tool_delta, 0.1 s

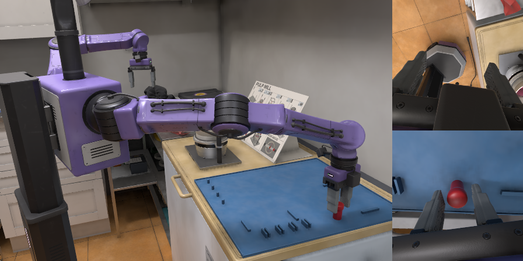R 386 517 810, 0 100 0, 87 0 50, 44. L -267 275 1535, 0 100 0, 99 0 -14, 94. Base. Camera 567, -1 32 95, 100 5 0

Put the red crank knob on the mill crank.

R501500500 L500500500 B500500500
